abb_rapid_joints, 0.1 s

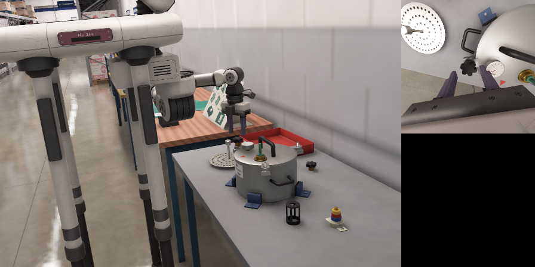R joints -98 90 80 143 82 96 105, 500 133 213, 0 0 -100, 49 -87 0, 52. Torso joints 684. Base. Camera -26 -1242 660, 25 92 -29, 95 -29 -9
MoveAbsJ [-98.1,90.3,79.5,142.8,81.5,96.2,105.4], vmax, fine, tool0;
g_MoveTo 52.2;
Set_torso [684.0];
Set_base [0.0,0.0,0.0];

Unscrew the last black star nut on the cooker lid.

MoveAbsJ [-98.0,90.0,80.2,142.8,82.2,95.9,105.2], vmax, fine, tool0;
Set_base [-0.1,0.0,0.0];
